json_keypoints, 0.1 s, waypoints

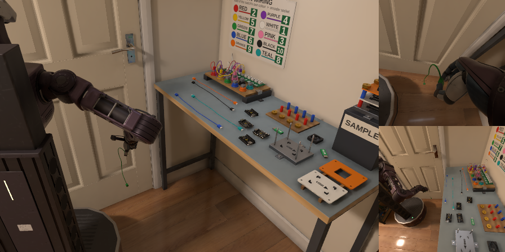R 255 -291 600, -10 22 -97, 99 7 -9, 3, tips 15 28 91, 15 49 91, 6 38 53, -9 36 47, -18 35 43. Base. Camera -856 -541 1446, 85 -4 -53, -4 -100 1
{"arm": {"points": [267.0, -318.2, 716.1, 243.6, -292.3, 600.7, 266.4, -290.6, 598.7], "thumb": [15.4, 27.6, 91.0], "index": [15.2, 48.9, 91.4], "middle": [5.6, 37.6, 53.0], "ring": [-8.9, 35.9, 47.0], "little": [-18.3, 35.2, 43.0]}, "base": [0.0, 0.0, 0.000]}

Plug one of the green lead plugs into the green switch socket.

{"arm": {"points": [321.1, -326.0, 758.0, 307.0, -292.6, 643.1, 327.0, -293.2, 642.3], "thumb": [17.2, 46.4, 79.7], "index": [18.6, 34.1, 81.6], "middle": [5.7, 37.6, 52.9], "ring": [-9.0, 36.1, 46.7], "little": [-17.7, 34.4, 43.6]}, "base": [-0.4, 0.7, 0.000]}
